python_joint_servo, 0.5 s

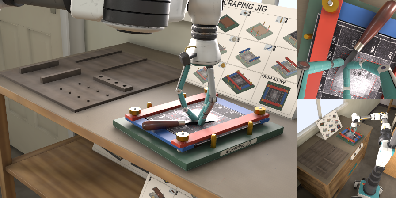R joints 64 87 -72 110 87 -83 -32, 434 -533 49, -2 2 -100, 57 82 0, 5, tips 0 -12 199, 2 6 198, -7 5 198. Torso joints 373. Base. Camera -530 -984 508, 80 49 -36, 52 -85 0
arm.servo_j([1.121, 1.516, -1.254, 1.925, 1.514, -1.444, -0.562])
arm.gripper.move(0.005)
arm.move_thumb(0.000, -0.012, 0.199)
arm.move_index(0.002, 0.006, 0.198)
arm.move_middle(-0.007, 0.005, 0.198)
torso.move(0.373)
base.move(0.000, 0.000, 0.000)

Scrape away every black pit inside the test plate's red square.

arm.servo_j([1.186, 1.449, -1.317, 1.945, 1.486, -1.464, -0.760])
arm.gripper.move(0.000)
arm.move_thumb(0.000, -0.006, 0.198)
arm.move_index(-0.003, -0.001, 0.196)
arm.move_middle(-0.002, 0.002, 0.197)
torso.move(0.374)
base.move(0.000, 0.000, -0.001)
